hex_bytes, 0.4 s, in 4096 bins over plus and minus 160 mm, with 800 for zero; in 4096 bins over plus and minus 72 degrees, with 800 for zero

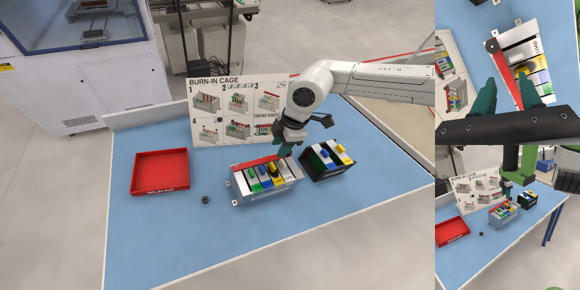R 203 455 321, 0 100 0, 9 0 -100, 40. Base. Camera 649, 0 81 59, 100 0 0

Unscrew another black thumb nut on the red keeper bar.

A547049797FC800B6C923800800800
